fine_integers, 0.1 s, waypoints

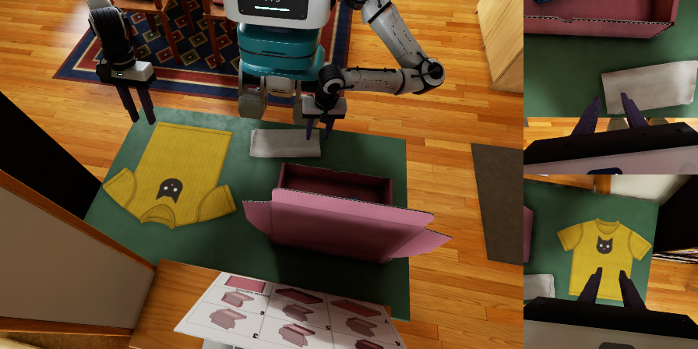R 507 -300 251, 21 0 -98, 0 -100 0, 40. L 326 189 48, 0 -4 -100, 19 -98 3, 49. Base. Camera 968 180 903, -46 -15 -87, -22 97 -5
50713,-30019,25079,31226,24,3261,4017,32596,18924,4768,30917,2978,-69,4853,0,0,0

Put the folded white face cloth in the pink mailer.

50722,-29917,25068,31187,-225,3294,4017,32956,18652,2952,30927,2738,46,4853,45,-1,0
